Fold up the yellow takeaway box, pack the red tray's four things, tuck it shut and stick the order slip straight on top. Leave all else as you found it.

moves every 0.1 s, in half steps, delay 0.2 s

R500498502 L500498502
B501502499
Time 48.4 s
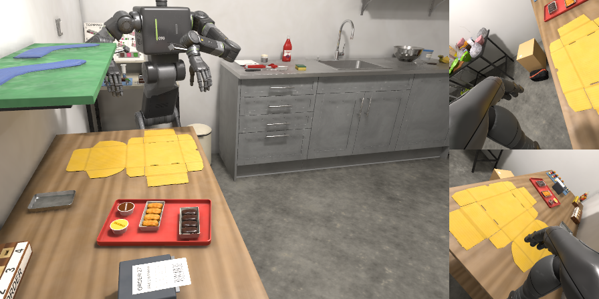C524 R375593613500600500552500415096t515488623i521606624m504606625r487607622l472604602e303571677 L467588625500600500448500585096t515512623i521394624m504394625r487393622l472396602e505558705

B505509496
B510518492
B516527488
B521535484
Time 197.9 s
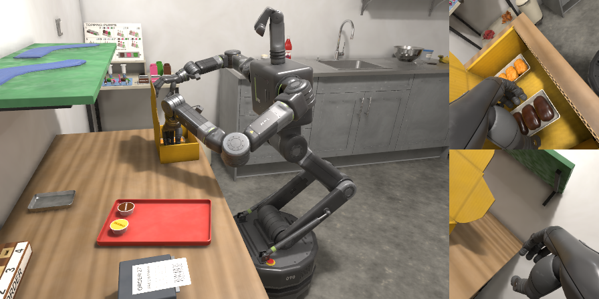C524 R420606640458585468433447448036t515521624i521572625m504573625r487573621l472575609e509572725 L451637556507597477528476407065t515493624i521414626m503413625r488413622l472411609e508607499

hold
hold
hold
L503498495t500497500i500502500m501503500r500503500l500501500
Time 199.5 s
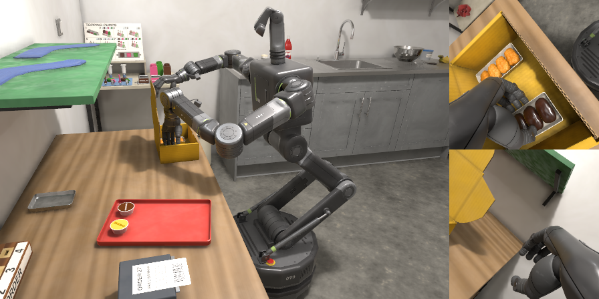C524 R420606640458585468433447448036t515521624i521572625m504573625r487573621l472575609e509572725 L453636552512591461527459413038t515477624i521424625m504424625r488425622l472423609e506604500

hold
hold
L497468515i500500499
L491436533t500506500i500494499m500494500r500494500l500494500
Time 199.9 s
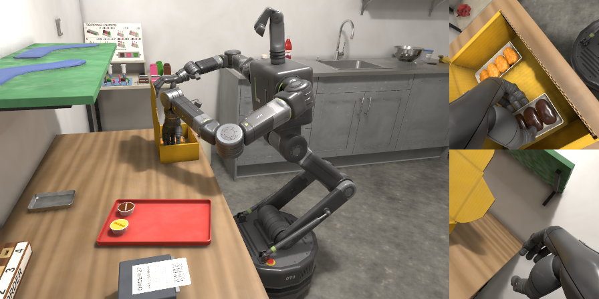C524 R420606640458585468433447448036t515521624i521572625m504573625r487573621l472575609e509572725 L453636551512591461527459413040t515480624i521425626m504425626r488425622l472423609e506604500

L485404551t500512500i500488500m500489500r500488500l500488500e455434535
L488396548500496502500i500489500m500489500l501491500e459404519
L508410498501478506500l501497500e493412471
L533440439502460510500l500498500e537452426
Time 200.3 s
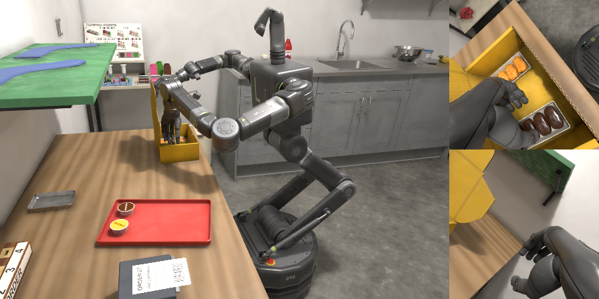C524 R420606640458585468433447448036t515521624i521572625m504573625r487573621l472575609e510572725 L451624558512591461527459413056t515488625i521417626m504418626r488417622l472414610e499593505

L550470392503448512500
L555484379503446512500
L553492373503444512500
L548494374503444514500l500498499
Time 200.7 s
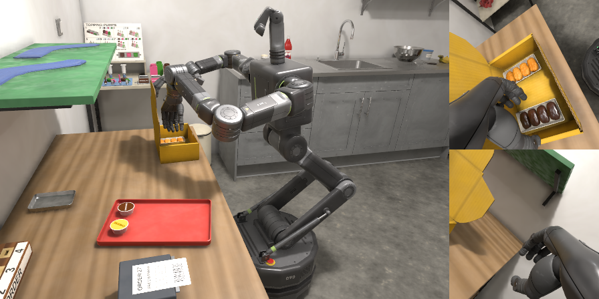C524 R420606640458585468433447448036t515521624i521572625m504573625r487573621l472575609e509572725 L457613547516593466552463423064t515493624i521414625m504413626r488413622l473412610e510587487

L539496372503444512500
L532496368501444512500
L523498364501446512500l499496499
L512498364501444514500
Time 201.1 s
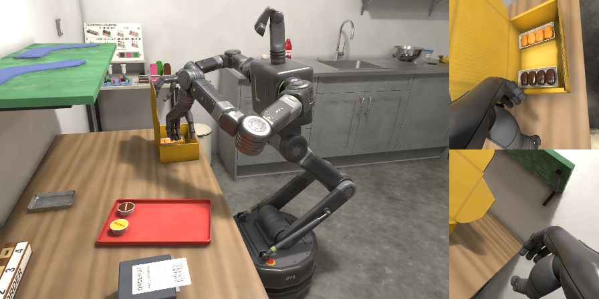C524 R420606640458585468433447448036t515521624i521572625m504573625r487573621l472575609e510572725 L465612522519595475580470448064t515493624i521414625m504413626r488413622l473414610e531589471

L499500367503444514500l499497499
L483504369503442514500l499500500
L465506371501442512500l500501500
L450508378501444512500
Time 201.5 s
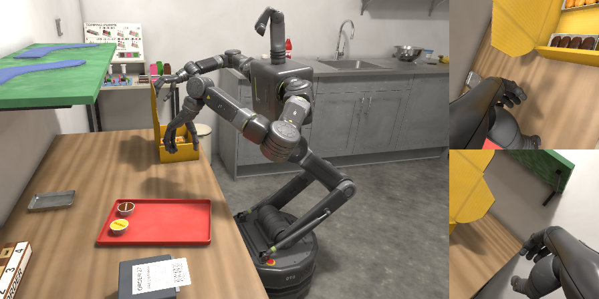C524 R421606640458585468433447448036t515521624i521572625m504573625r487573621l472575609e510572725 L466612495518597484596479482064t515493624i521414625m504413626r488413622l472410609e546588465

L438508381501444514500
L435508385501446514500
L431508386501446514500
L432508388501446514500
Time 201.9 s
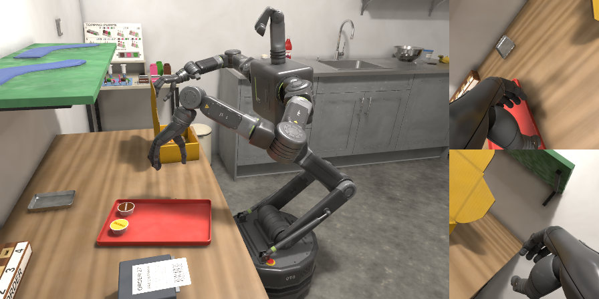C524 R420606640458585468433447448036t515521624i521572625m504573625r487573621l472575609e510572725 L456614471515599492597487520064t515493624i521414625m504413626r488413622l472411609e544589465

L430508389501446514500
L432508390499446513500
L434510398499450513500
L440514405499452513500
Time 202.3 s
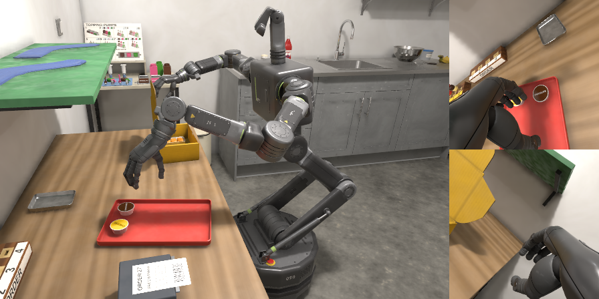C524 R420606640458585468433447448036t515521624i521572625m504573625r487573621l472575609e510572725 L442616449508600499584494555064t515493624i521414625m504413626r488413622l472411609e533588470

L454528431500464510500
L472546457499476506500
L485544481
L494522493
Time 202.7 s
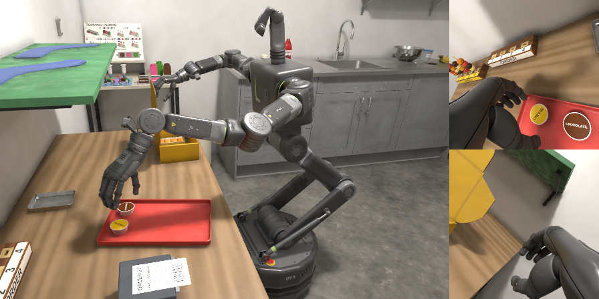C524 R420606640458585468433447448036t515521624i521572625m504573625r487573621l472575609e510571725 L432621432501600501564498576064t515493624i521414625m504413626r488413622l472411609e519585479

L498504500
L501498504498500500500
L500498502
hold
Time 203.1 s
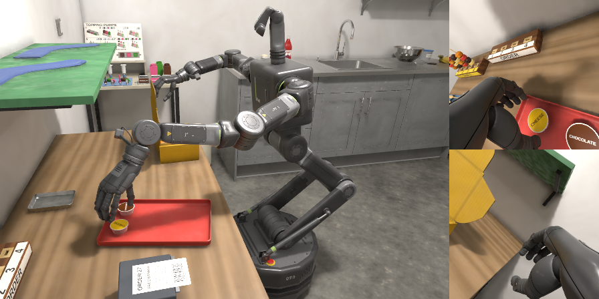C524 R420606640458585468433447448036t515521624i521572625m504573625r487573621l472575609e510571725 L430626430500600500562499578064t515493624i521414625m504413626r488413622l472411609e518586480

hold
hold
hold
L501496504
hold
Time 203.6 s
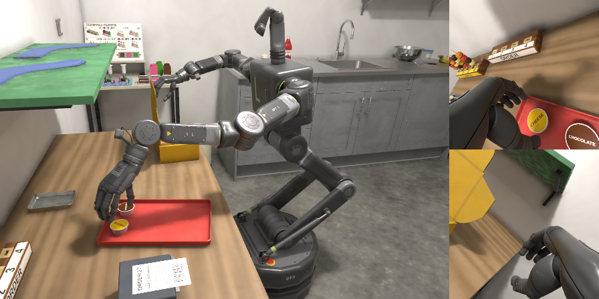C524 R420606640458585468433447448036t515521624i521572625m504573625r487573621l472575609e510571725 L430626430500600500562500578064t515493624i521414625m504413626r488413622l472411609e518586480

hold
hold
L504528501
L504556501
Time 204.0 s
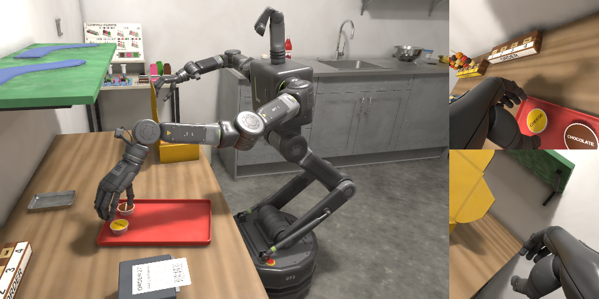C524 R420606640458585468433447448036t515521624i521572625m504573625r487573621l472575609e510571725 L430626430500600500562500578064t515493624i521414625m504413626r488413622l472411609e518586480

L504566501
L502550500
L502528502
L502510502
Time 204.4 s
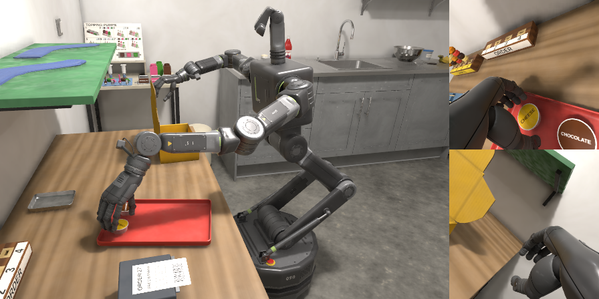C524 R420606640458585468433447448036t515521624i521572625m504573625r487573621l472575609e510571725 L430637431501600500562500578064t515493624i521414625m504413626r488413622l472411609e518591481

L502498500
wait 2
Lt500495500i500506500m500506500r500505500l500506500
Lt500489500i500512500m500511500r500511500l500512500
Lt500488500i500512500m500512500r500512500l500512500
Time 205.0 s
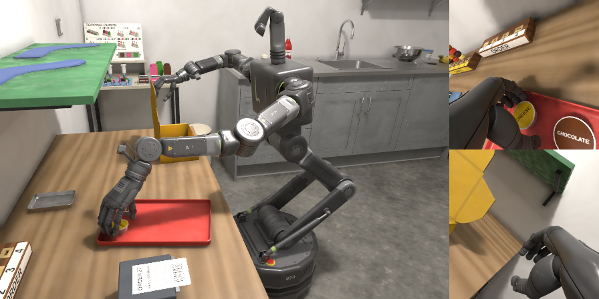C524 R420606640458585468433447448036t515521624i521572625m504573625r487573621l472575609e510571725 L430638431500600500562500578064t515493624i521414625m504413626r488413622l472411609e518592481

Lt500499500i500501500m500501499r500506500l500505500
Lt500495499i500502500m500502499r500504500l500503500
Lr500504500l500503500
Li500504500r500502500l500501500
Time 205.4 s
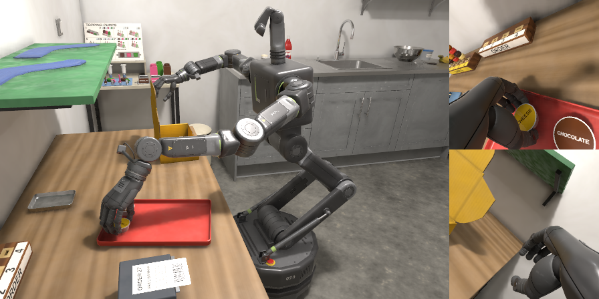C524 R420606640458585468433447448036t515521624i521572625m504573625r487573621l472575609e510571725 L430638431500600500562500578047t515484625i521423625m504422625r488425622l472423609e518592481

Lt500496500i500503500m500503500r500503500l500503500
hold
Lt500495500i500503500m500503500r500502500
Lt500494499m500503499r500502500l500502500
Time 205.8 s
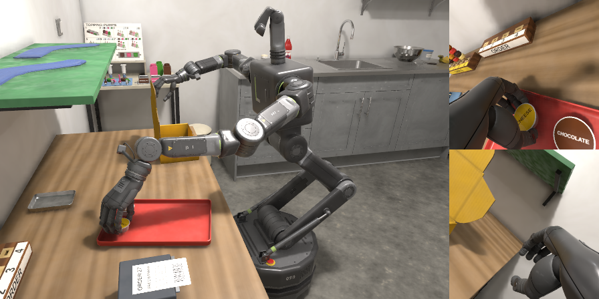C524 R420606640458585468433447448036t515521624i521572625m504573625r487573621l472575609e510571725 L430638431500600500562500578043t515482624i521425626m504424625r488428622l472426609e518592481

Li500504499m500504499
hold
hold
L502472500
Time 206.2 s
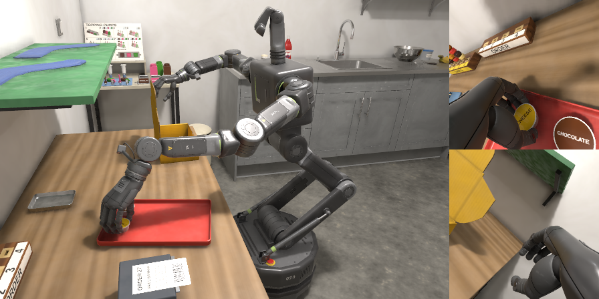C524 R420606640458585468433447448036t515521624i521572625m504573625r487573621l472575609e510571725 L430638431500600500562500578042t515482624i521426625m504424625r488431622l472429609e518592481

L502442502e506474488
L508410510500506502500e519466475
L518402527500512500500
L534422550500524500500
